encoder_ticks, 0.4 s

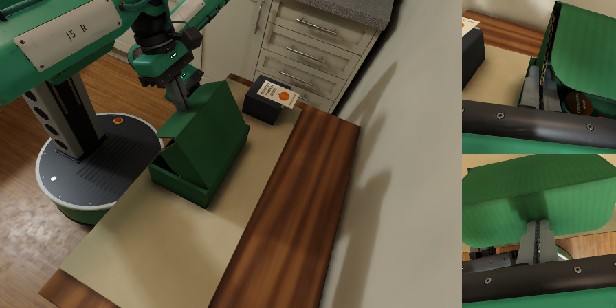R joints 108 37 -87 118 88 -92 81, 534 -115 198, 35 0 -94, -1 -100 0, 3. L joints 106 9 -116 123 -155 103 127, 568 -7 128, 97 6 -25, 7 -100 5, 2. Torso joints 452. Base. Camera 759 -458 578, -17 58 -80, 89 43 13
3274,2470,1056,3387,3051,999,2969,3,3256,2154,728,3446,289,3215,3488,2,452,0,0,2048

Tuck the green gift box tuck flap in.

3270,2470,1054,3386,3051,1000,2967,7,3261,2153,726,3446,295,3211,3490,24,453,0,0,2048
